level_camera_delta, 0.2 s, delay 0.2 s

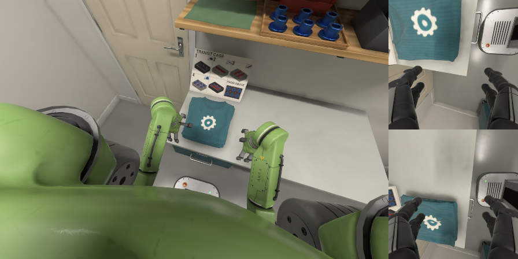R 247 608 213, 7 97 23, -26 24 -94, 120, tips 19 -68 147, 18 68 147, -18 68 147, -18 -68 147. L -87 607 309, 7 97 24, -26 25 -93, 121, tips 18 68 147, 18 -69 147, -18 -68 147, -18 68 147. Base. Camera 827, 0 90 44, 100 0 0

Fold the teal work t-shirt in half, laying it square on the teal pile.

R501499499501500500506t500494500i500506500m500506500r500494500 L499499499500500500506t500506500i500494500m500494500r500506500 B500500500
